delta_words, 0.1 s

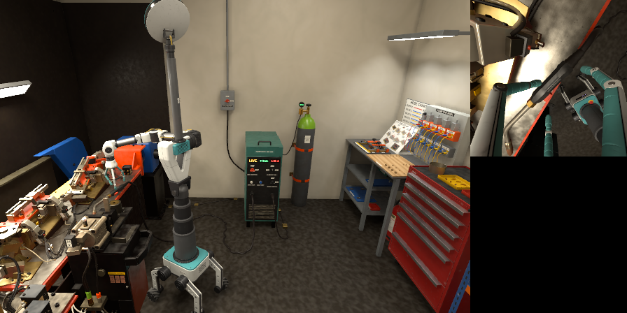R -925 955 1846, 0 100 0, 100 0 -5, 112, tips 0 -24 200, 73 42 201, -68 40 199. Base. Camera 1830, 0 36 93, 100 0 0

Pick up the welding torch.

R right 0 open 4t500499500i506504499m501499500 B500500500
